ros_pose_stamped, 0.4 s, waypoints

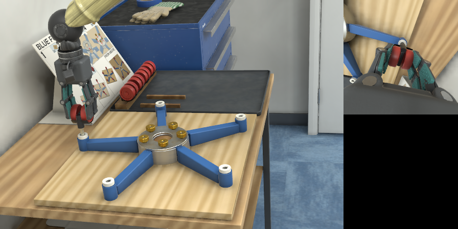R 966 -112 130, 1 -1 -100, 99 -10 1, 47. Base. Camera 481 1058 657, 18 -89 -42, -98 -15 -10
pose: {position: {x: 0.9659, y: -0.1117, z: 0.1303}, orientation: {x: 0.742, y: 0.670, z: 0.002, w: 0.005}}
gripper: {position: 0.0473}
base: {forward: 0.0000, left: 0.0000, turn_left: 0.000}

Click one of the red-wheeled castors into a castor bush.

pose: {position: {x: 0.9651, y: -0.1122, z: 0.1204}, orientation: {x: 0.742, y: 0.670, z: 0.002, w: 0.005}}
gripper: {position: 0.0377}
